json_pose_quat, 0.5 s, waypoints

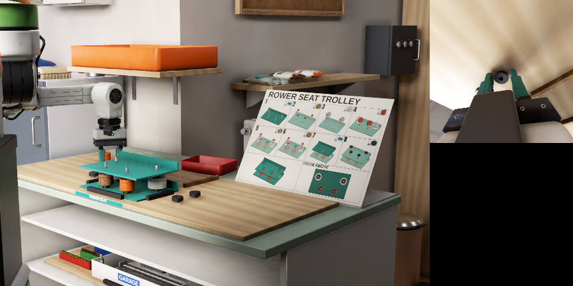R 878 -175 28, 0 0 -100, 20 -98 0, 40. Base. Camera -1092 -309 449, 98 -9 -17, -9 -100 0
{"arm": {"position": [0.878, -0.175, 0.028], "rotation": [0.001, 0.995, 0.102, 0.000], "gripper": 0.040}, "base": [0.000, 0.000, 0.000]}

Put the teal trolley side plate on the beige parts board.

{"arm": {"position": [0.873, -0.178, 0.095], "rotation": [0.001, 0.987, 0.160, 0.000]}}
